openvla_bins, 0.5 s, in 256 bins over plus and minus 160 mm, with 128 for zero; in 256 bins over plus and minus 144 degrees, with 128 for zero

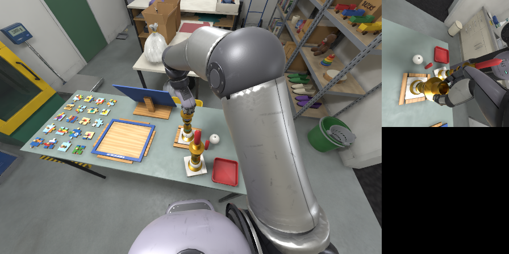R -17 -76 551, -16 34 93, 55 81 -20, 17, tips 13 19 105, 12 60 106, 5 37 62, -8 34 55. Base. Head -5 57. Camera 681, 0 -55 -84

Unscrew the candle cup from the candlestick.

129 127 128 128 121 118 5 129 134 125 130 122 125 128 128 124 128 128 124 128 128 128 128 128
